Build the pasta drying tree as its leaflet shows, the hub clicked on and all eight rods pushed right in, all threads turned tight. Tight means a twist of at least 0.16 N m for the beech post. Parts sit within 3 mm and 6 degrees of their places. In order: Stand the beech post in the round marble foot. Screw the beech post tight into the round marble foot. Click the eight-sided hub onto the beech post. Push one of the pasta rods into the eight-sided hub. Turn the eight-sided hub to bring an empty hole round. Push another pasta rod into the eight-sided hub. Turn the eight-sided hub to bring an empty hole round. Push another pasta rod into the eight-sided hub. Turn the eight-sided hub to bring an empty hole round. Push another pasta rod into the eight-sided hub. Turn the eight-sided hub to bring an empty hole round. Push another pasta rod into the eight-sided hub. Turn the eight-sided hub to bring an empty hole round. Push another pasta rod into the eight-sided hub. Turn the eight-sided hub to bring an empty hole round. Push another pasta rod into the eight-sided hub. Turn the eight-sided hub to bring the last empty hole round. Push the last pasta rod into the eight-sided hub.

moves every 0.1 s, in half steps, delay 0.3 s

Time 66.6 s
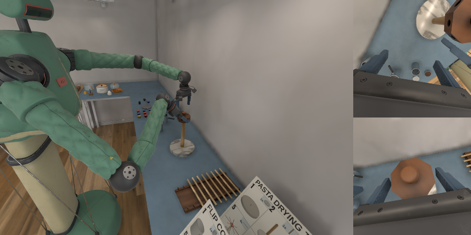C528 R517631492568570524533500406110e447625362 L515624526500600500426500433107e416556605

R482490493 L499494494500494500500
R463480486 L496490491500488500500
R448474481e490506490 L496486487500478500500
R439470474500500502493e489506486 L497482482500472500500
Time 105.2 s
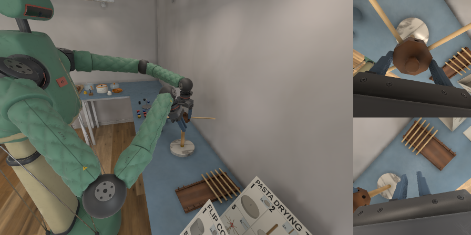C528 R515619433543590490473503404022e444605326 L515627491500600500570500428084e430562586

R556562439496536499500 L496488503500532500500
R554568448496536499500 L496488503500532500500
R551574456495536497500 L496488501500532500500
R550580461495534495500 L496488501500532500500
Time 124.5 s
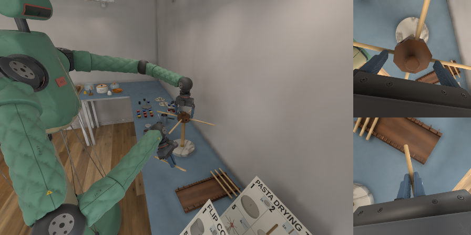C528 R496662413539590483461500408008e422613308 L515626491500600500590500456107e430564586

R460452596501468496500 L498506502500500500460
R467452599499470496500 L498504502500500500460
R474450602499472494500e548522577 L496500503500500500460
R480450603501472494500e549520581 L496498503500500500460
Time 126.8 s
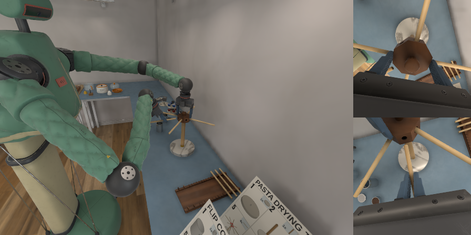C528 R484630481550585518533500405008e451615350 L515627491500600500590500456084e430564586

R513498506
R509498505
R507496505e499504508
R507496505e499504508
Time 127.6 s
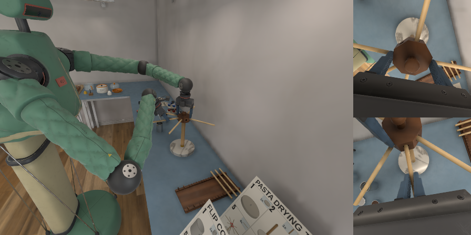C528 R488630482551584517533499405008e451614352 L515627491500600500590500456084e430564586

R520500509
R520500509501500496500
R518500507
R509500505
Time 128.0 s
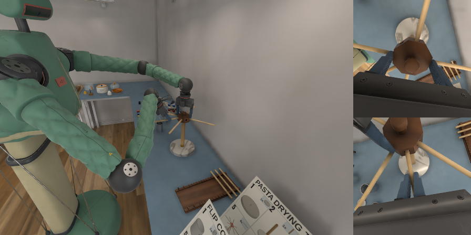C528 R492630483551585517533499405008e452614353 L515627491500600500590500456084e430564586

hold
hold
R507500505502500498514
hold
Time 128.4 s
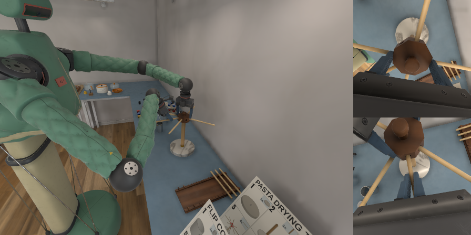C528 R494630484552584517533499405008e453614354 L515627491500600500590500456084e430564585

hold
hold
R494486499
R485470497
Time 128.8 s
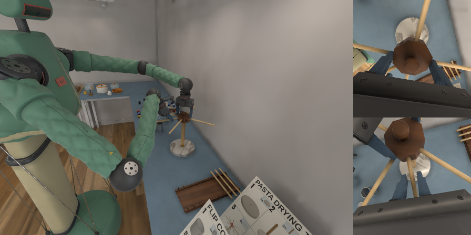C528 R495631485552584518533500405022e453614354 L515627491500600500590500456084e430564585

R483456485500504500500 L496500501
R488448468500508502500 L496492501
R500452443499516504500 L496488501
R516462416499524508500 L498488500500504500500
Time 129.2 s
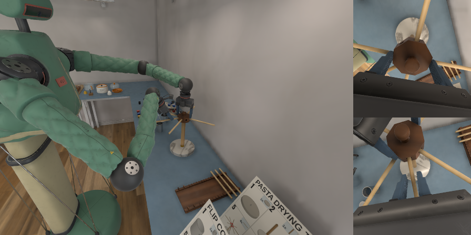C528 R494628485552583518533500405022e453613354 L515627491500600500590500456084e430564586

R527474402501530508500e482490446 L498488500500510500500
R533480399501532508500e478492447 L496488501500520500500
R539488402501532508500e481490451 L496488499500526500500
R548492404499532508500e484486456 L496488501500532500500e508492488
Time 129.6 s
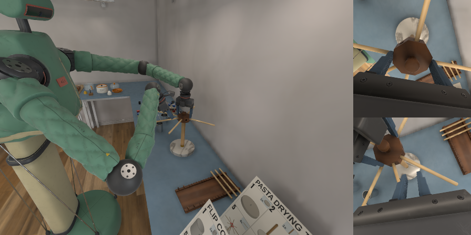C528 R496618469551585510518501402022e453608346 L515627492500600500589500455084e430564586

R553498409499532506500e485490464 L498488502500534500500
R560500414499534504500 L498488502500534500500
R563510420499534504500 L496488501500532500500
R568516423499534504500 L496488503500534500500
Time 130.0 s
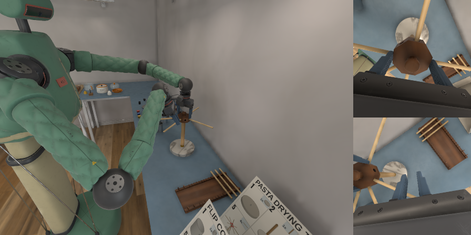C528 R506616448547588499494502400022e448606334 L515627491500600500579500439084e430563586

R567526431498534502500 L496488503500532500500
R572534434498534502500 L496488501500532498500
R569542445498534500500 L496488501500532498500
R570548449496534499500 L498488502500532500500e510494486
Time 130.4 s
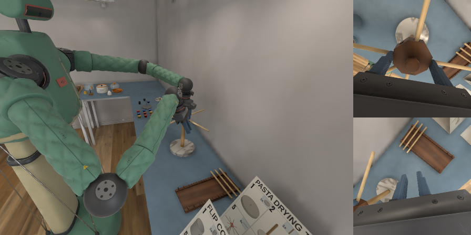C528 R521620430541590487468501405022e446604327 L515627491500600500562500422084e430562586

R567556456496532499500 L498488502500532500500e510494486
R566560462497532496500 L496488501500532500500e510496486
R565566464495532497500 L494488501500532500500
R561570469495532497500 L496488501500532500500
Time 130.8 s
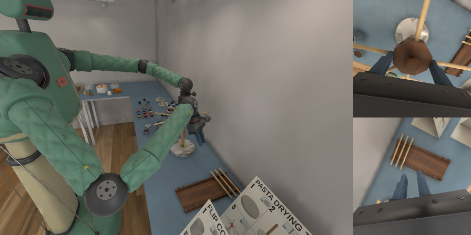C528 R538630417535590476445499417022e446605328 L515627491500600500543500409084e430561586

R559574475495532495500 L496488503500532500500
R557578480495532493500 L496488503500532500500
R554580482495530493500 L496488501500532498500
R550584487493530493500 L496488501500534498500
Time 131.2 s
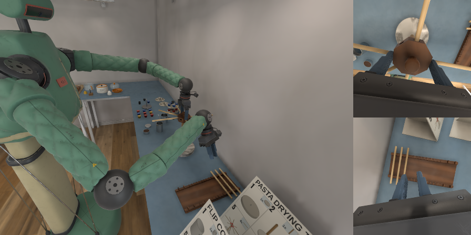C528 R553646408529589465426498433022e448608335 L515627491500600500520500402084e430560586

R541582493493528493500 L498488500500530500500
R532580498495524493500 L498488502500528500500
R518568501497516494500 L496488501500522500500
R505550503 L496488501500516500500e510494486
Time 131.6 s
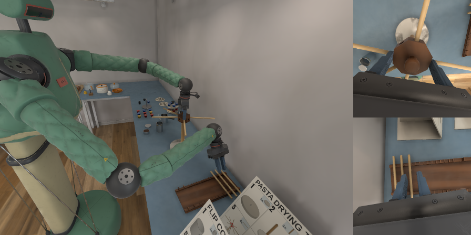C528 R565665404523586455412499453022e451613348 L515627491500600500497500400084e430560587

R499528504 Le510494486
R498510502 L496488501500506500500
hold
hold
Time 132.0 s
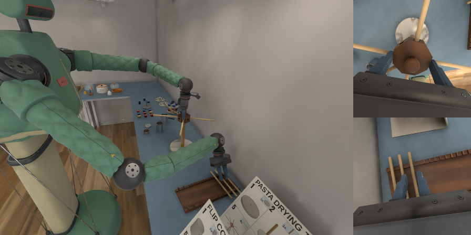C528 R569679403520585451408500462022e452617358 L515627491500600500484500401084e431559586

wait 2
R496494503
R496492503
R496492503
hold
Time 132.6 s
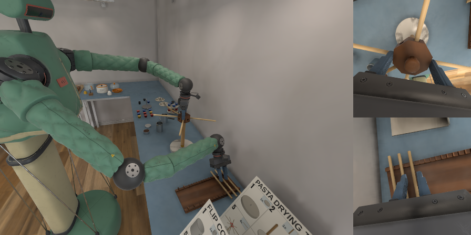C528 R569680404521585451408500461022e452617359 L515627491500600500483500401084e431559586

hold
R499514496 L496488501500504500500
R501532492500502500500 L496488501500508500500
R500542490 L496488503500514500500
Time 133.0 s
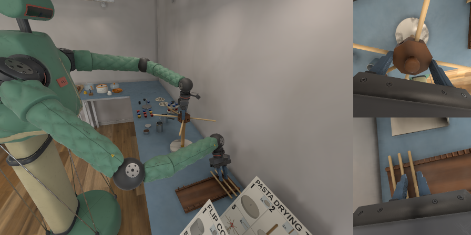C528 R569680404521585451408500461022e452617359 L515627491500600500483500401084e431559586

R501544492500500500500 L496488503500518500500
R499540494 L496488501500522500500
R498530498500500500477 L496488501500524500500
R498514500 L496488501500524500500
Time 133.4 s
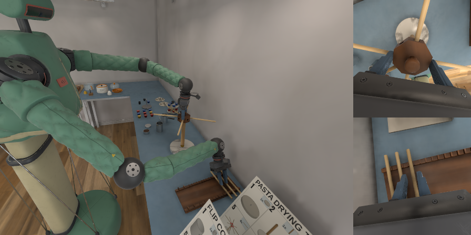C528 R570688402520585451407500462022e452619361 L515627492500600500477500403084e431559586

R496502503 L496488501500520500500
L496488501500516500500
L496488501500510500523
hold
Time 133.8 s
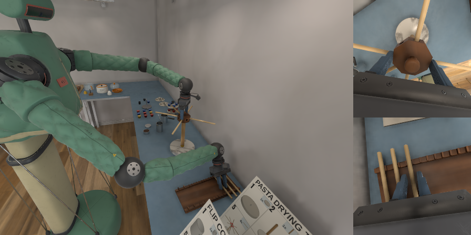C528 R570694401520585451407500462013e451620363 L515627491500600500462500407084e431559586

hold
hold
L496502503500502500500
hold
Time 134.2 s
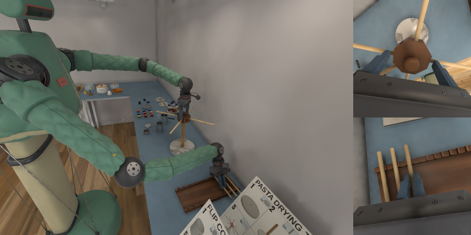C528 R570694402520585451407500462008e451620363 L515625491500600500457500410107e431558586

hold
hold
hold
hold
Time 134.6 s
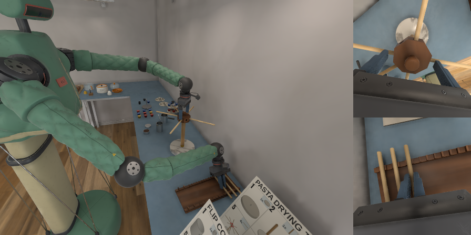C528 R570694402520585451407500462008e452620364 L515626491500600500456500410107e431558586

hold
R498496498
hold
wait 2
R496476501
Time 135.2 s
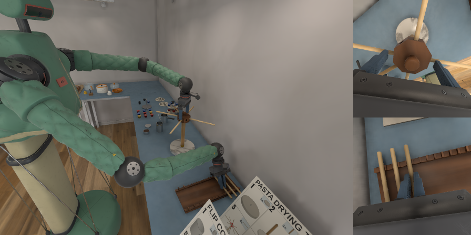C528 R570694401520585451407500462008e451620363 L515626491500600500456500410107e431558586

R494454503500498500500
R485432509502492502500
R475418517503486504500
R463410523503480504500
R455406530505476505500
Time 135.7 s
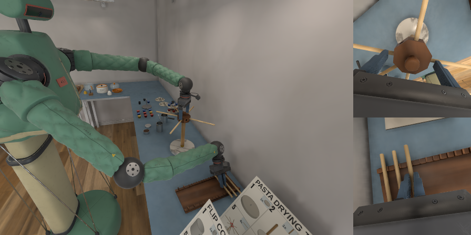C528 R570690401520585451408500462008e451620361 L515626491500600500456500410107e431558586

R449410533505474505500
R448410538505472505500
R446410538505472505500
R446412538505474505500 L498498502500494500500
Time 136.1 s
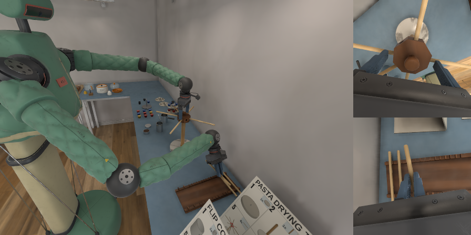C528 R562671406525587457414499448008e449617350 L515626491500600500456500410107e431558586

R444410540503474506500 L498496502500464500500
R442412539503472504500 L496496501500434500500e506514487
R438416541503472504500 L496496501500420500500
R435420544504472501500 L498496500500416500500e506514487
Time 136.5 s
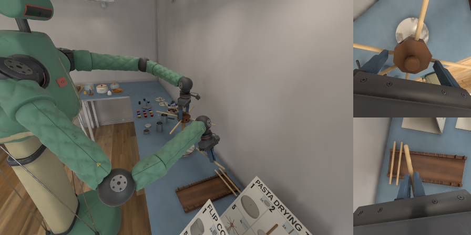C528 R552655413530589465425499433008e447613340 L515626491500600500457500410107e431558586

R431428547504470501500 L498498502500418498500
R426434550502468502500 L498498502500418498500e506512489
R422442552502470502500 L496498503500418500500
R417448557502470500500 L496496501500416500500
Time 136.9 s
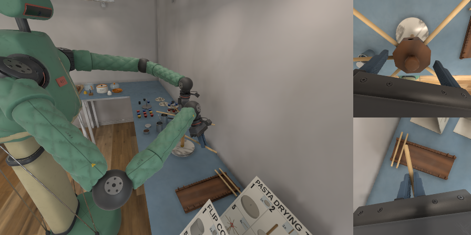C528 R538634423535590475443499418008e447608334 L515626491500600500513500401107e431560586

R415456560502470500500 L496496501500416500500e504520487
R412464564502468498500 L496498501498420500500
R412472564502468498500 L498502502498452500500
R410480567502468498500 L500506502500484500460
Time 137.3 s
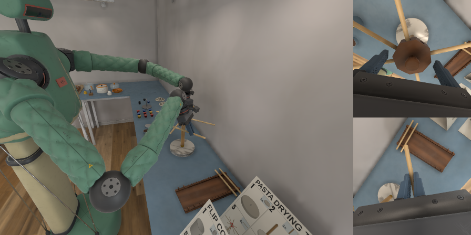C528 R521622434540591485464501407008e447606332 L515626491500600500569500428107e430562586

R413488568501470496500 L500502500500498500460
R415496570499470496500 L498500500500500500460e508498488
R418508574499468494500 L496498501500500498460e506498491
R424522575501466492500 L498498500500500498490
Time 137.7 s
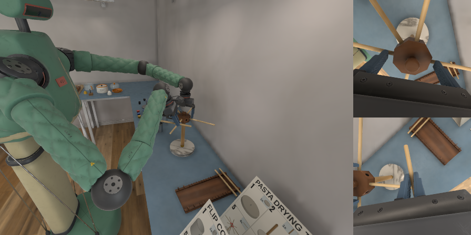C528 R502616447544590496487502401008e448607334 L515627492500600500591500459107e430565586

R436538574500464490500 L498498500500502500490
R450550574498466490500e498530533 L498498500500500500490
R479550567499470492500e497526531 L498500500
R506540556501478496500 L498504500
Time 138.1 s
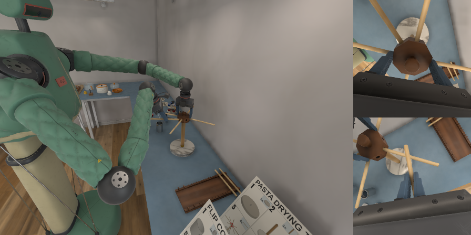C528 R485618463548587507512502401008e449610340 L515627491500600500591500459084e430564586

R525522536502488498500
R530506519
R520496509 L498504500
hold
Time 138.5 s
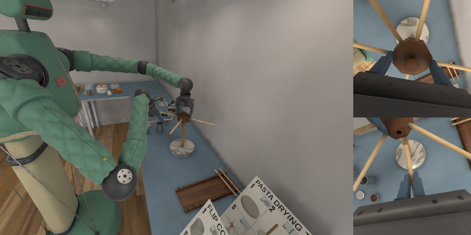C528 R480629477550585518533500406008e449615347 L515627491499600500591500459084e430564585

R498496500
hold
hold
hold
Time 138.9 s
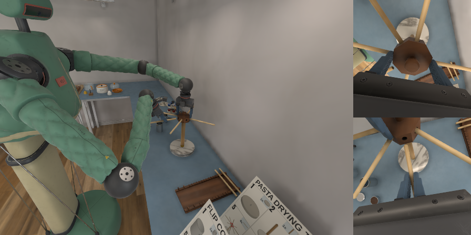C528 R484630480550584519535500406008e450615348 L515627491499600500591500459084e430564585

R498498500
hold
R498498500
R498498500
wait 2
R507496505
R514496508
R513498506
R511498506
R509496505
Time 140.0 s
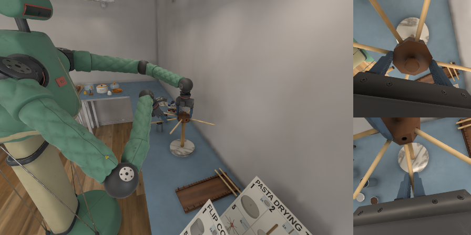C528 R485630480550584519535500406008e450614348 L515627491499600500591500459084e430564585

R509496505
R513498506
R518498507
R520498509
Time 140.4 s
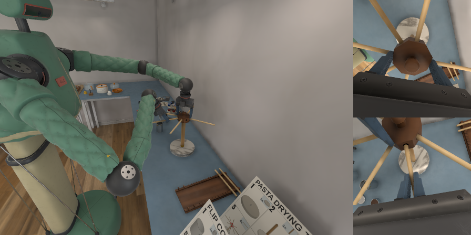C528 R488630481550584519535500406008e451614350 L515627491499600500591500459084e430564585

R520498511500500498500
R520500511501500496500
R518500509
R511500504
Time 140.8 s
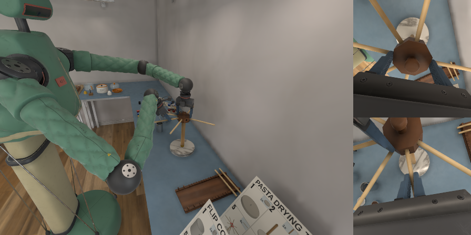C528 R492630483550584519535500406008e452613351 L515627491499600500591500459084e430564585

R507498503502500498500
hold
hold
R507498505500500498514
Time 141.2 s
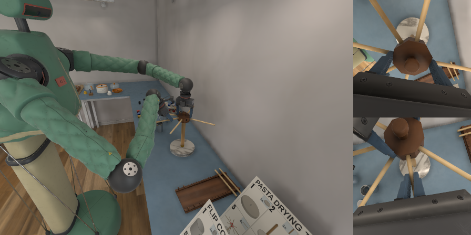C528 R494630484551584519535500406008e453613352 L515627491499600500591500459084e430564585

hold
hold
hold
R491488497
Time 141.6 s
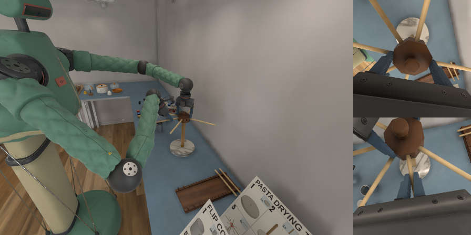C528 R494630484551584519535500406008e453613352 L515627492499600500591501459084e430564585

R485470495
R475456498504502499500
R463452509507506505500e503508518
R451460523512512510477
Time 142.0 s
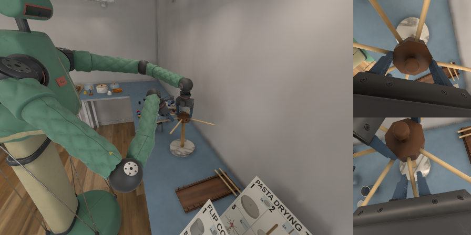C528 R495629484552583519535500406022e453613352 L515627491499600500591500459084e430564585

R444476536519518515500
R439488547524522518500
R438496550524522518500
R440500551522522519500
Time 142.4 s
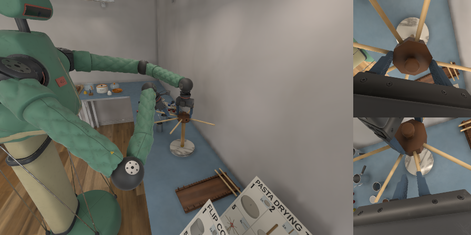C528 R486620487549584522528509405010e454614355 L515627491499600500591500459084e430564586

R438504554524522518500
R444506553524522518500
R448510550524522518500e460558552
R452514551524522518500e456560550
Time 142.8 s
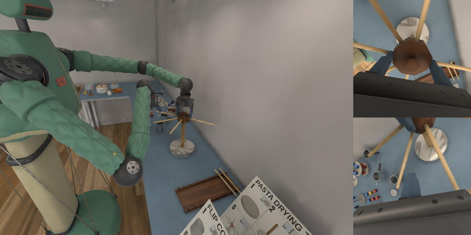C528 R473620498541586530509529405000e450624367 L515627491499600500591500459084e430564585

R456516550524522518500e454556547
R464518547523522516500e452552541
R471522544521520517500e451548531
R484526535521518515500
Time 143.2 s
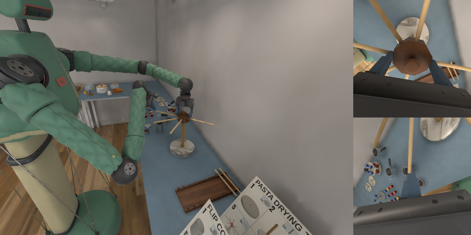C528 R462623510534585539488546412000e441636378 L515627491499600499591500459084e430564585

R500526520516514511500
R511526506509508506500
R519520495
R518512489
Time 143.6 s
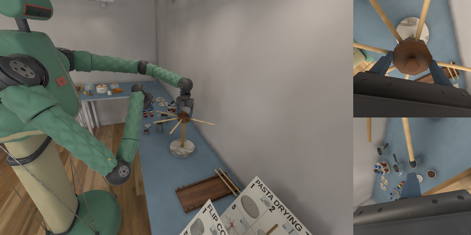C528 R458628519531582548469556423000e431647385 L515627492499600499591500459084e431564585

R514504489500500500500
R513500492
R511498494
R511498494
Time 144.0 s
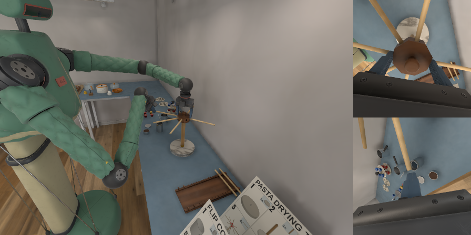C528 R461633518530582549467557425000e428649383 L515627491499600499591500459084e430564585

R509496494
R509496492
hold
hold
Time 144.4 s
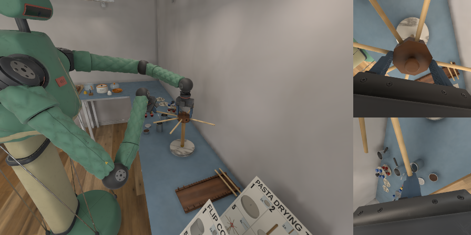C528 R464633517530582549467557425000e428648382 L515627491499600499591500459084e431564585

hold
R504500497
R502502498
R492494501
R483482505
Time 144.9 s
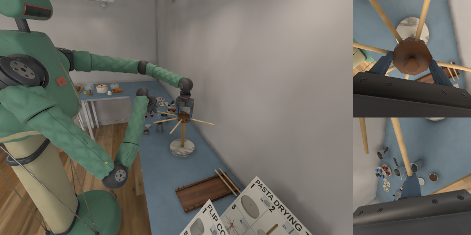C528 R464633517529582549467557425000e428648381 L515627491499600499591500459084e431564585

R475460508e507498527
R478442502500502500510
R497434472494508501506
R519434438488512502504 L498502500
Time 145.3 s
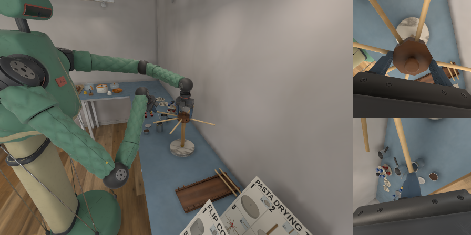C528 R463631517530582549466557425000e429648382 L515627491499600500591500459084e431564585

R538446416488514502500 L498496498
R546462406488514502507e524472455 L498490498
R553474401486514500500e534456431 L498488498500504498500
R554484403486514500500e552426401 L498488500500508498500
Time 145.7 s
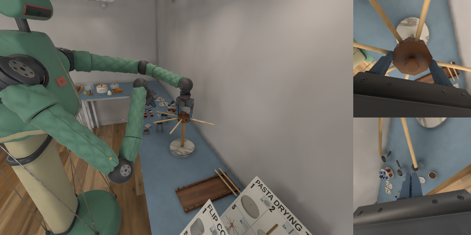C528 R464617509532585543461553425004e434644385 L515627492499600499591500459084e431564585

R553490401486514502500e551410389 L498488500500516500500
R557492398486514502505e536418394 L498488500500524498500
R556496405488514502500e514446416 L498488498500530498500
R557500407488514502500e503458428 L498488498500532500500
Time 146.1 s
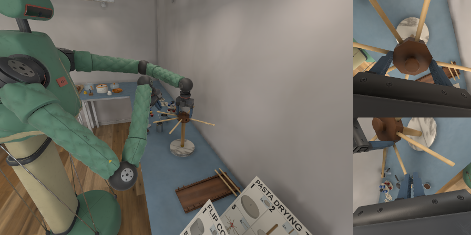C528 R475613491535588532454546424007e442633369 L515627492499600499591500458084e430564586

R558502406486514500500e510438419 L496488499500534500500
R561502410488514500504e507438428 L496488501500532498500
R563504411488514502500 L496488503500532498500
R566508415486514502503 L498488502500532498500
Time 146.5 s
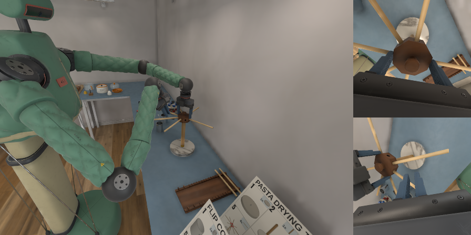C528 R490613466536591518443537426012e447619348 L515627491499600500579500439084e430563586

R573512418486514500500 L498488502500532500500
R574516424486514500500 L498488500500532500500
R578520425486516500500 L496488501500532498500
R577524431486516500503 L496488501500532498500
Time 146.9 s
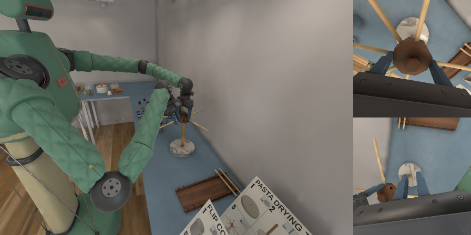C528 R505615446536593505435529429019e447608333 L515627491500600500563500423084e430562586

R579532439486514500500 L496488503500532500500e508494488
R578542448488514502500 L496488503500530500500
R579550451488514500500 L496488501500530500500
R576554460486514500500 L496488501500530500500
